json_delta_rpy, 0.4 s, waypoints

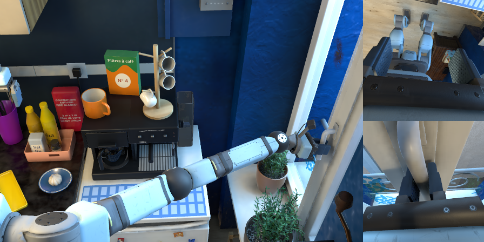R 493 -1093 1202, -2 -98 -17, -99 0 13, 18. L 510 -44 1437, 0 0 -100, 0 -100 0, 94. Camera -387 -528 2120, 75 -5 -66, -6 -100 1

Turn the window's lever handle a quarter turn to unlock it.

{"right": {"position": {"x": -36.7, "y": 0.1, "z": 17.7}, "rotation": {"roll": -0.2, "pitch": 34.9, "yaw": 0.1}, "grip": 0.00}, "left": {"position": {"x": -0.8, "y": -0.2, "z": 0.3}}}
